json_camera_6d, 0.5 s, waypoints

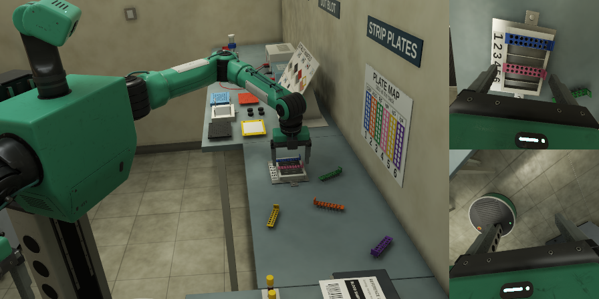R -329 248 568, 9 89 45, -42 44 -79, 110. L 218 37 1326, 9 81 58, 100 -7 -5, 96. Base. Camera 694, -9 -89 -45
{"right": {"position": [-0.329, 0.248, 0.568], "rotation": [0.904, 0.117, -0.411, -0.418, 0.442, -0.794], "gripper": 0.110}, "left": {"position": [0.218, 0.037, 1.326], "rotation": [-0.003, -0.587, 0.810, 0.996, -0.075, -0.051], "gripper": 0.096}, "base": [0.000, 0.000, 0.000]}

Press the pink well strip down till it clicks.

{"right": {"position": [-0.330, 0.249, 0.567], "rotation": [0.904, 0.115, -0.412, -0.418, 0.442, -0.794], "gripper": 0.110}, "left": {"position": [0.218, 0.031, 1.326], "rotation": [0.009, -0.449, 0.893, 0.995, -0.087, -0.054], "gripper": 0.056}, "base": [0.000, 0.000, 0.000]}
